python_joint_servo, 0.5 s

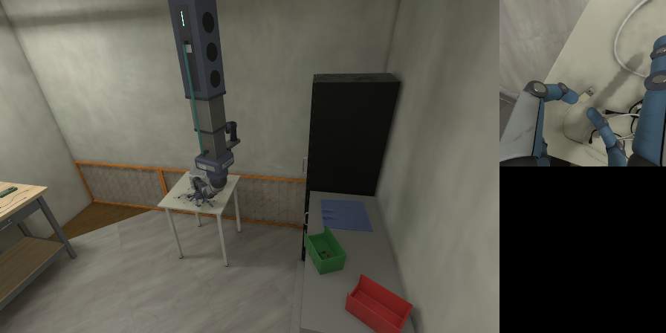R joints -62 39 52 -5 -90 59, 233 447 755, 0 0 -100, 99 13 0, 23, tips 0 -20 133, 115 0 129, 0 19 133, -113 0 131. Torso joints 355. Base. Camera -1000 -901 2142, 72 48 -50, 52 -85 -6
arm.servo_j([-1.077, 0.675, 0.900, -0.092, -1.576, 1.038])
arm.gripper.move(0.023)
arm.move_thumb(0.000, -0.020, 0.133)
arm.move_index(0.115, 0.000, 0.129)
arm.move_middle(0.000, 0.019, 0.133)
arm.move_ring(-0.113, 0.000, 0.131)
torso.move(0.355)
base.move(0.000, 0.000, 0.000)

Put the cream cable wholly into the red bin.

arm.servo_j([-1.098, 0.687, 0.805, 0.047, -1.491, 0.919])
arm.move_middle(0.000, 0.020, 0.133)
arm.move_ring(-0.115, 0.000, 0.129)
